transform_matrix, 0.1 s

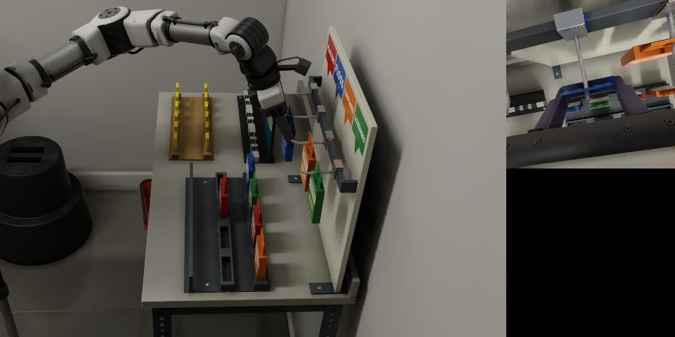R 880 9 254, 43 -1 -90, 1 -100 1, 64. Base. Camera 677 -1064 971, 10 79 -61, 99 -8 6
matrix: 0.904 0.006 0.428 0.880 0.010 -1.000 -0.007 0.009 0.428 0.011 -0.904 0.254; gripper: 0.064
base: 0.000 0.000 0.000

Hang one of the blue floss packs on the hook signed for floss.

matrix: 0.903 0.007 0.430 0.897 0.010 -1.000 -0.007 0.009 0.430 0.011 -0.903 0.252; gripper: 0.062
